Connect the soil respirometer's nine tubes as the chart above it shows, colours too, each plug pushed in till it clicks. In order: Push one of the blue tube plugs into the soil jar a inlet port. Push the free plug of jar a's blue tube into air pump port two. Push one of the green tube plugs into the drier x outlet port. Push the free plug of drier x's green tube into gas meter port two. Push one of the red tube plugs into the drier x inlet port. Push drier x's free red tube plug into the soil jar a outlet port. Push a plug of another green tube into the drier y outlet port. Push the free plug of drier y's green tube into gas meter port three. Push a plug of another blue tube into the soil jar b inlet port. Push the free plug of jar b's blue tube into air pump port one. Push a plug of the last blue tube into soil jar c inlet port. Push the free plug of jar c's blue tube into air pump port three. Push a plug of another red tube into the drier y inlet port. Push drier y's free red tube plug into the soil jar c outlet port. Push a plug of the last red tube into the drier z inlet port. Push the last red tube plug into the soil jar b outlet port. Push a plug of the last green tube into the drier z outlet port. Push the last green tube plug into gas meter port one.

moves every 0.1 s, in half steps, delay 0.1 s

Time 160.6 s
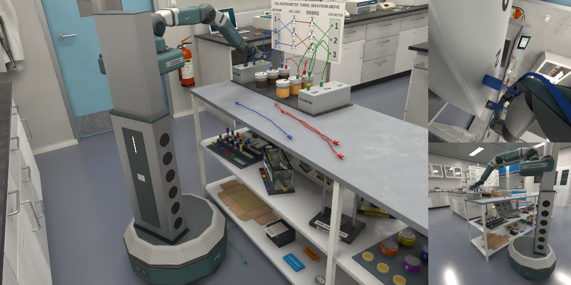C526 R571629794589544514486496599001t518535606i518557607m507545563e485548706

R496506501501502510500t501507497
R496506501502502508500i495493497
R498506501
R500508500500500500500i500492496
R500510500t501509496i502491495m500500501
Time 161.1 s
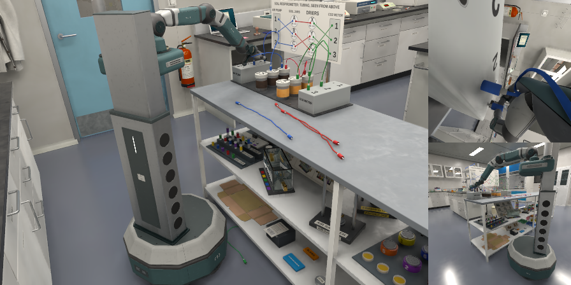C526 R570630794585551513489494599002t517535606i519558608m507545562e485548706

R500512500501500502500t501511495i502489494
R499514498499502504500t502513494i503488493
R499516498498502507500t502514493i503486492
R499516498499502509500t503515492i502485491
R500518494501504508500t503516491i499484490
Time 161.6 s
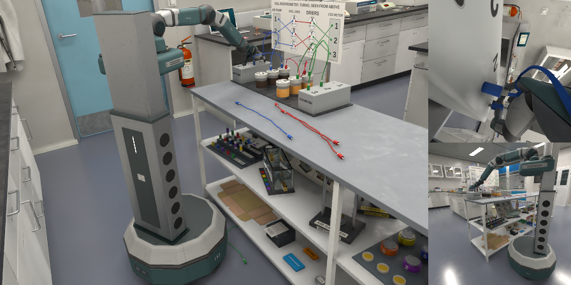C526 R570632795583554512490494599000t517536606i523558608m507545563e485549706

R500518494501504508500
R500522494500502506500
R500526494501502502500
R502528493
R501532491500502500500
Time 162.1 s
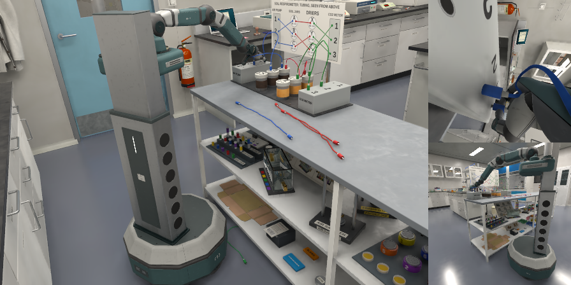C526 R570633794581558511493491599000t515536606i518558608m507545563e485550706

R499534492
R499536492
R499530492498500501500
hold
hold
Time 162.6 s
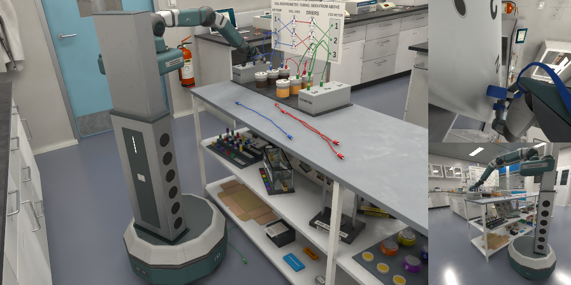C526 R570634794580559511494490599000t515537605i518558608m507545563e485551706

R501520496496498499500
R501510497493498498500
R499504498493498498500
R499502498496498499500t504515492
R501502497t503510495i502489494m500499502
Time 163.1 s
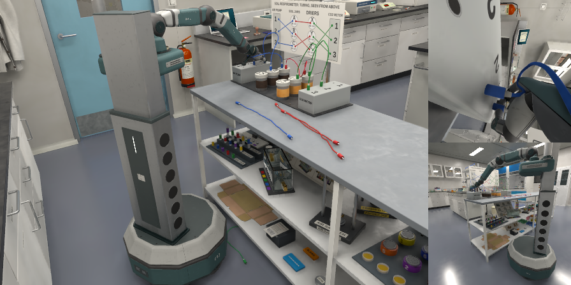C526 R570634794580559510493493599000t516536606i518558608m507545563e485550706

R501502497t502501499i500499498m500499506
Rt501494500i499506500m500498508
Rt501493501i499507500m500499508
Rt501494501i499506500m500499504
Rt501496500i500502500m500501504
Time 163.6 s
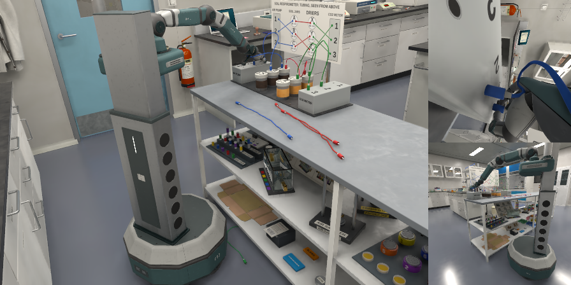C526 R570634794580559510492494600008t517530607i518564608m507543571e485550706

hold
R501500497t501499500m499501503
R491492497m499501503
R477480495498498501500
R462464485t500501500
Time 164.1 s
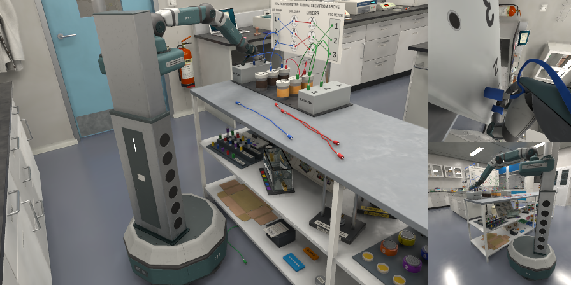C526 R568633794580559510492494599012t518527607i518565608m506544575e485548707

R456450472500498500500m500500499
R475424466502504506500t500502500
R497398463502508512500
R508386453504514518500
R509388443505518522500
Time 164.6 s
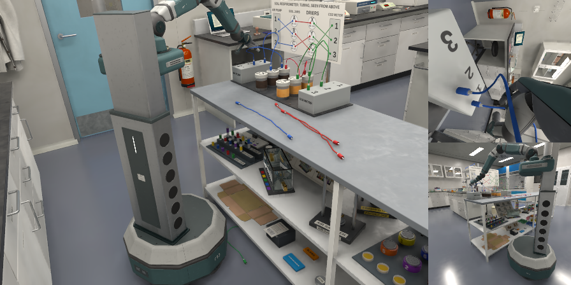C526 R561613786577563509494492600010t518529607i518565608m506544574e482523704

R497412419504522526500
R486442395505526530500
R473472383507528529500
R468494378507528529500
R464510379505528528500
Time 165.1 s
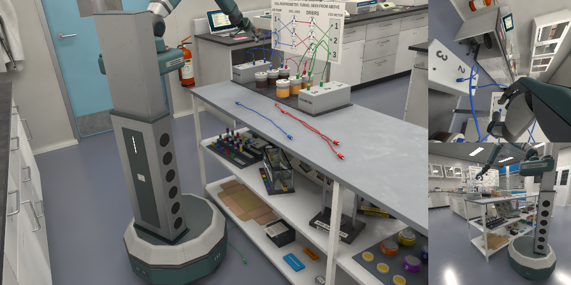C526 R555597761560580499518488598010t518529607i518565608m506544574e477497690

R464518379507530527500
R462528380506530525500
R461538382505530523500
R461550389507530523500
R460558393507530521500
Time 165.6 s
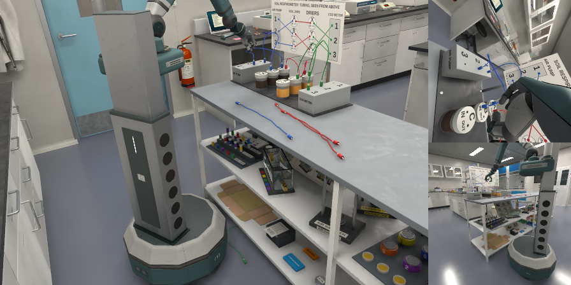C526 R543605730539592491546489588010t518529607i518565608m506544574e473486678

R460568401504528520500
R460574406505526517500
R461576416504524513500
R463574424504522511500
R467570429504522511500
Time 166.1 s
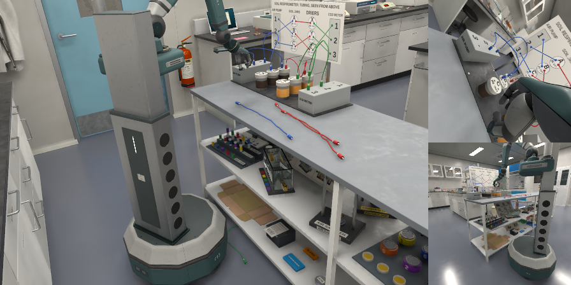C526 R531624705521597489568493573010t518529607i518565608m506544574e480489674

R469566434504520511500
R472560439503520510500
R474556445502518508500
R479550452502516508500
R480546458502516506500
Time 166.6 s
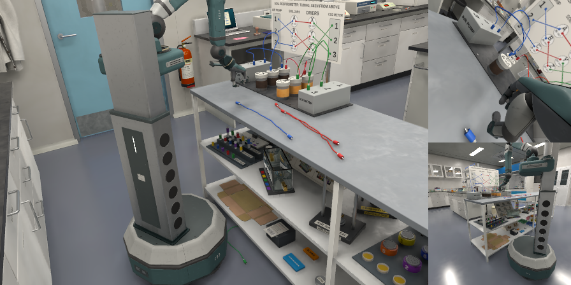C526 R523641689510599489580498559010t518529607i518565608m506544574e491500673

R482542464504514505500
R486538469501510504500
R491534480501506502500
R496528489501504502500
R498522494
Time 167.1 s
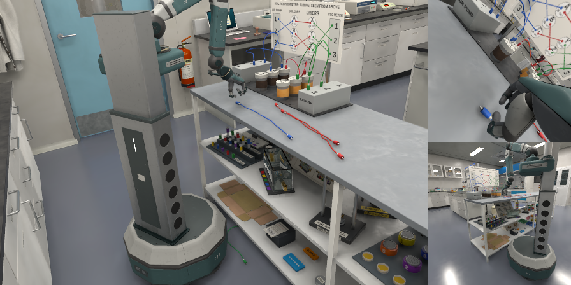C526 R519652682506599491586500551010t518529607i518565608m506544574e499510671

R499518498
R500510500
hold
hold
R500508500
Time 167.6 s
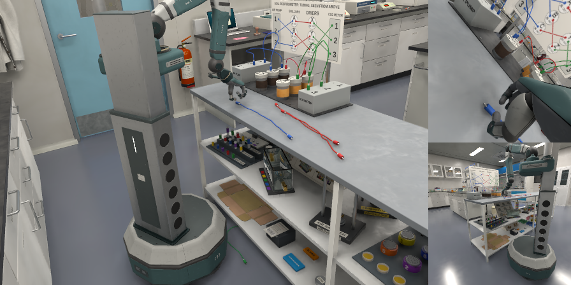C526 R519655681505599491586500550010t518529607i518565608m506544574e501514671

R499518498
R499522498
R500522500
R501518502
R500516500
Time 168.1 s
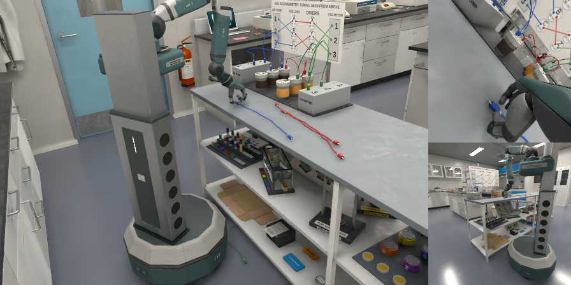C526 R519660681505599491586500550010t518529607i518565608m506544574e503519672

R500512500
R500508500t499504499i500495500
R500504500
Rt500504500
Ri500496500
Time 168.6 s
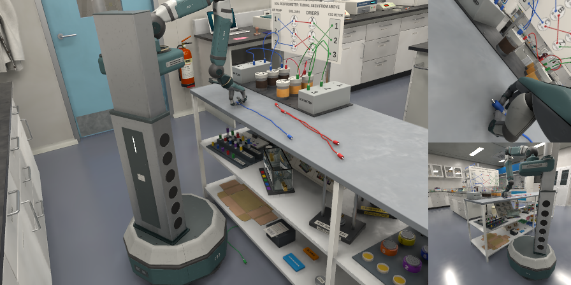C526 R519662681505599491586500550005t517532606i518561607m506543574e504522673

Rt500502500
Rt500497499i500500501
Rt500500499i500499500m500500498
Ri500499499m500500497
R499502498500502500500i500498499m500500497
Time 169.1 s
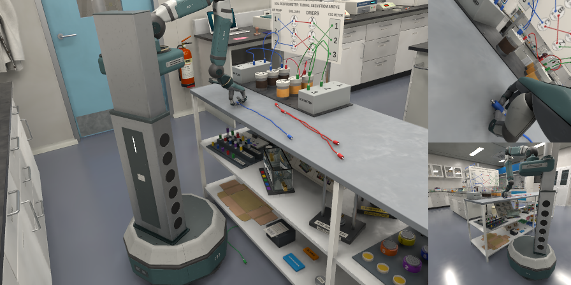C526 R519662681505599491586500550004t517532606i518560607m506543573e504522673

R499502498505510503500t500502500m500500497
R499502498511518507500i500498500m500500497
R500502500517526507500t500502499m500500497
R500502500521532508500
R499502498523536507500
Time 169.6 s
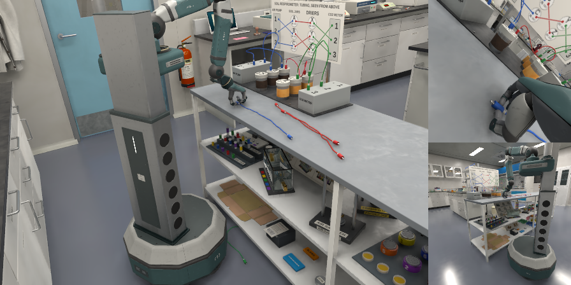C526 R518662681500600500593500537003t517533606i518559607m506544568e504522672

R499502498525536507500i500498500
R499502498527536506500
R499502498527536504500
R499502498528536502500
R497502499529534499500
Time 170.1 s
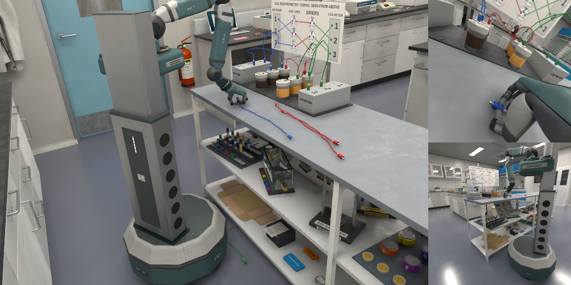C526 R518662682498597522600500507002t517534606i518559607m506543568e506525670

R497504499530532497500
R497504499532532496500
R497504499534530494500
R497504499533528492500
R498504501534526489500
